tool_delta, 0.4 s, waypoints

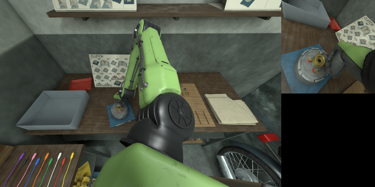R -149 608 375, 6 100 -3, -77 7 63, 0, tips 18 35 106, 19 55 108, 7 44 63, -10 42 56. Base. Head -66 52. Camera 703, 0 79 61, 100 0 0

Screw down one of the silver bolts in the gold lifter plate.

R500499501496511528500t500507496i501493496m500500500r500500500 B500500500
